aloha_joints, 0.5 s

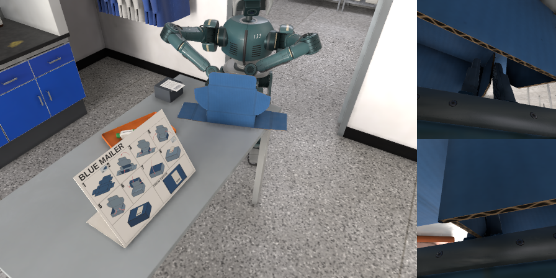R joints 114 31 -126 110 -110 56 -94, 521 -128 18, 50 1 -87, -2 100 0, 3. L joints 115 20 -120 109 -108 70 -71, 504 85 43, 53 13 -84, -28 96 -2, 20. Torso joints 254. Base. Camera 1785 124 964, -74 -15 -66, -20 98 0
[1.998, 0.356, -2.091, 1.904, -1.888, 1.222, -1.235, 0.18, 1.996, 0.537, -2.194, 1.916, -1.920, 0.973, -1.649, 0.02, 0.254, 0.000, 0.000, 0.000]

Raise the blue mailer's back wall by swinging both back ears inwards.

[2.068, 0.511, -1.966, 1.815, -1.510, 1.245, -1.845, 0.18, 1.973, 0.530, -2.206, 1.910, -1.948, 0.955, -1.639, 0.01, 0.253, 0.000, 0.000, 0.000]
